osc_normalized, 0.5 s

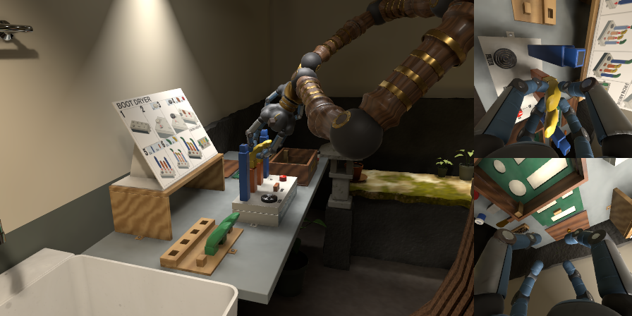R 680 -458 268, 51 -18 -84, 85 21 48, 70, tips 0 -45 178, 45 0 179, 0 45 179, -45 0 179. L 683 -43 228, 56 -5 -83, 64 66 39, 32, tips 0 27 179, 26 0 179, 1 -25 178, -26 1 179. Base. Camera 416 1149 555, 27 -92 -28, -96 -27 -3

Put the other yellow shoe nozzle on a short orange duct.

[0.000, 0.000, 0.000, 0.000, 0.000, 0.000, 0.29, 0.000, 0.000, 0.000, 0.000, 0.000, 0.000, 0.000, 0.000, 0.000, 0.000, 0.000, 0.000, 0.000, 0.001, -0.027, 0.000, 0.000, 0.000, 0.82, 0.000, 0.064, 0.026, 0.082, -0.029, 0.039, 0.024, -0.075, 0.036, -0.083, 0.019, 0.044, 0.000, 0.000, 0.000]
